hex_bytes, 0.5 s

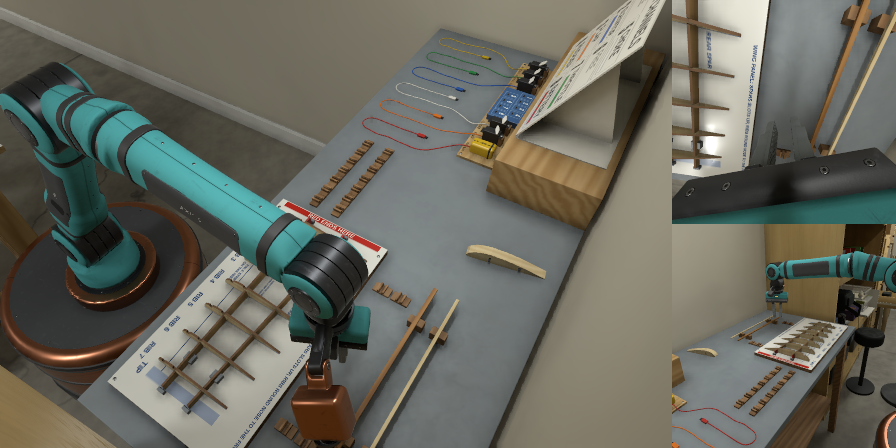R -34 729 330, 0 100 0, 99 0 -15, 20. Camera 823, -3 77 63, 100 4 0

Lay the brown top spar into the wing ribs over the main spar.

8F5B2C91780B7FFC0BD1B
